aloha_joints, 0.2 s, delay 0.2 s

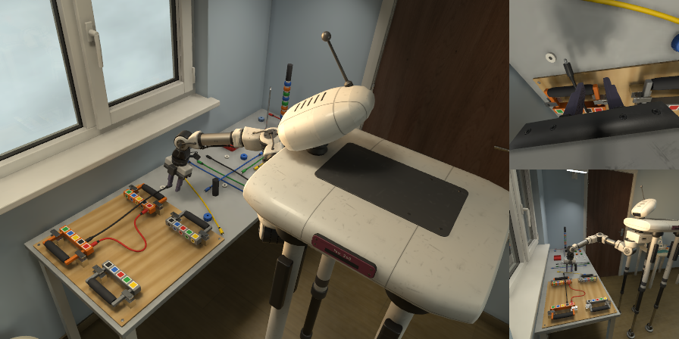R joints 58 101 -106 85 -70 64 110, 820 -127 96, 13 19 -97, -99 -2 -13, 34. Torso joints 580. Base. Camera -152 743 1155, 44 -67 -60, -80 -60 7
[1.005, 1.757, -1.850, 1.483, -1.219, 1.123, 1.912, 0.31, 0.580, 0.000, 0.000, 0.000]

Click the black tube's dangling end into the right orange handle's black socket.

[0.877, 1.665, -1.878, 1.211, -1.215, 1.141, 1.816, 0.31, 0.580, 0.000, 0.000, 0.000]
